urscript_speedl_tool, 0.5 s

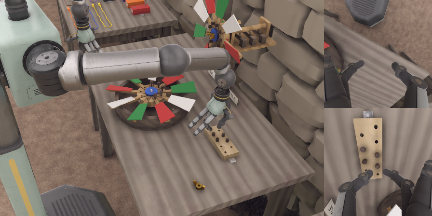R 220 975 1073, -6 100 -3, -92 -7 -40, 23, tips 0 -21 145, 23 102 130, 0 19 147, -23 102 130. L -352 908 1501, 4 100 -5, -70 6 71, 65, tips 0 42 145, 23 -103 129, 0 -41 146, -23 -102 129. Base. Camera 1049, 0 63 77, 100 -1 0

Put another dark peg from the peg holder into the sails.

speedl(in_tool([0.000, -0.003, 0.060, 0.00, 0.00, 0.00]), a=5) # right
rq_move(230) # right
set_thumb([0.000, 0.008, 0.000]) # right
set_index([0.000, 0.000, 0.000]) # right
set_middle([0.000, -0.012, 0.000]) # right
set_ring([0.000, 0.000, 0.000]) # right
speedl(in_tool([0.000, 0.000, 0.000, 0.00, 0.00, 0.00]), a=5) # left
rq_move(122) # left
set_thumb([0.000, 0.000, 0.000]) # left
set_index([0.000, 0.000, 0.000]) # left
set_middle([0.000, 0.000, 0.000]) # left
set_ring([0.000, 0.000, 0.000]) # left
set_base([0.000, 0.000, 0.000])
